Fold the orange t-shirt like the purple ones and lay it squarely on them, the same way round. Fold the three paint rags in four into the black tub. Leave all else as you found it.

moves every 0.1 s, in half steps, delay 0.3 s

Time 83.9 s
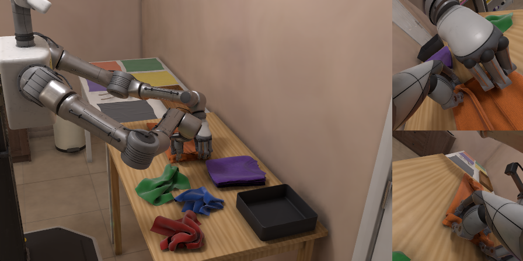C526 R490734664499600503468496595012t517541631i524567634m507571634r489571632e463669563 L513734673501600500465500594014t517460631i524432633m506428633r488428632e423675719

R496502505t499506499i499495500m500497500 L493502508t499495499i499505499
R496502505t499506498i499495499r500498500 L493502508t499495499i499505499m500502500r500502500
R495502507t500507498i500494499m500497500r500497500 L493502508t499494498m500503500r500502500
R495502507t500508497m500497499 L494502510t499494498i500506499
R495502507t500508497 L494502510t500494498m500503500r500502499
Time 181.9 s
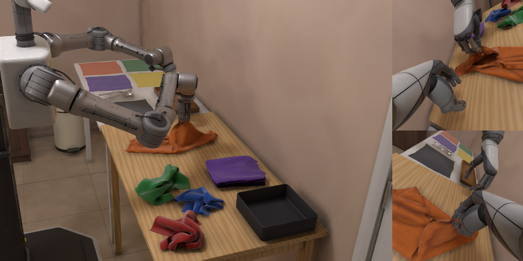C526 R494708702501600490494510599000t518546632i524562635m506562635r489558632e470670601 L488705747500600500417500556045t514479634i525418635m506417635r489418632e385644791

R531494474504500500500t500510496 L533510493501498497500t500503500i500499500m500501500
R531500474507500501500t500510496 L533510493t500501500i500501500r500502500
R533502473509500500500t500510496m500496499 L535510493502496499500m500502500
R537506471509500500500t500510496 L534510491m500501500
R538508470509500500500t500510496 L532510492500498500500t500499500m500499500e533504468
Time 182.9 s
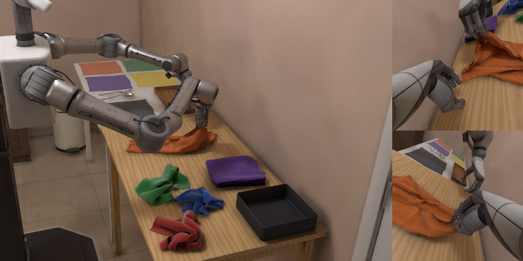C526 R514707688500600503493496600000t518546632i525562635m506562635r489557632e470669589 L507711744500600500415500553038t514475634i525422635m506420635r489421632e401648778

R529512478509502500500t500510496 L518504495t500502501i501500500m500501501
R523510480509500500500t500510496 L514504497i500500499
R517506486t500510496 L511502496t500501500i500499500m500501500
R513504491504500500500t500510496 L508500498500498500500
R506502494t500510496
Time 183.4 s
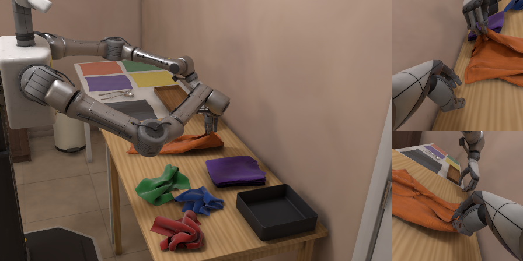C526 R524711682499599514494486599000t518546632i525562635m506562635r489557632e468671587 L514714743500600500414500551035t514474634i525424635m506422635r489422632e407650771

Rt500510496 L497498499
Rt500510496
Rt500510496
Rt500510496 L497498499
Rt500510496
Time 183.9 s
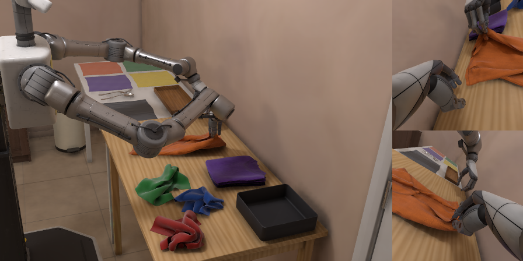C526 R527712679499598517494483598000t518546632i525562635m506562635r489557632e468672587 L517715742500600500414500550036t514475634i525423635m506423635r489422632e409651769

R499498498t500510496
R503500496t500510496
R505502493t500510496
R506504490503500501500t500510496
R509508488t500510496
R513510486t500510496
R513508486t500510496
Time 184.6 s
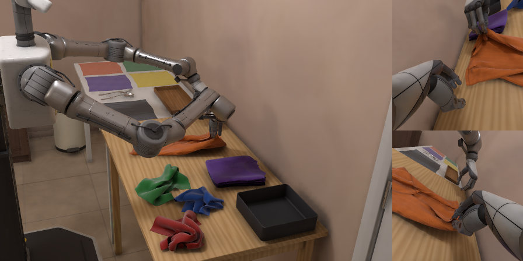C526 R528713679499598517494483598000t518546632i525562635m506562635r489557632e468672587 L517715742500600500414500550036t514475634i525423635m506423635r489422632e410651769

R512508484502500499500t500510496
R514510483t500510496
R514510483502500499500t500510496
R511508487t500510496
R509508488t500510496
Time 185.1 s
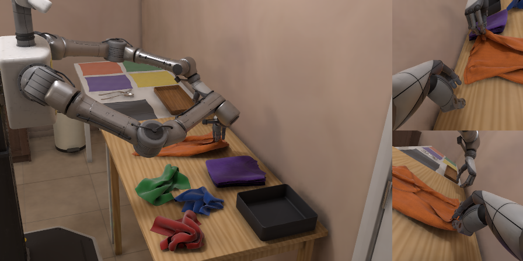C526 R532716675499598519494481598000t518546632i525562635m506562635r489557632e468672587 L517715742500600500414500550036t514475634i525423635m506423635r489422632e409651769

R509506488t500510496
R507502492502500499500t500510496
R503500494t500510496
Rt500510496
Rt500510496
